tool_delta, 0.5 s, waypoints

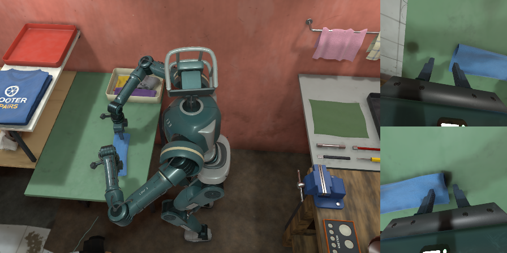R -400 1461 1085, 1 100 -5, -5 5 100, 45. L -383 1422 799, 0 100 -1, -5 1 100, 45. Base. Camera 2274, -1 79 61, 100 1 0

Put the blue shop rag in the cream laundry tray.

R500500504500500500500 L505532522494500500500
